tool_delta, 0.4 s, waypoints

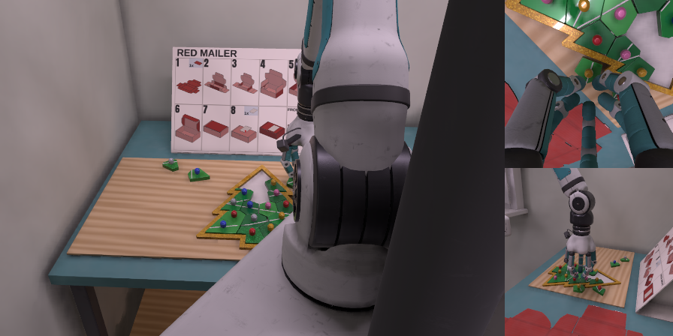R 124 545 811, 0 100 0, 7 0 100, 24, tips 0 -20 146, 19 -6 147, 12 17 146, -12 16 147, -19 -6 147. Base. Camera 1412, 0 55 84, 100 0 0

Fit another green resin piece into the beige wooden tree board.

R503497553500500500491t500505500i494502500m497496500r503495500l506502500 B500500500
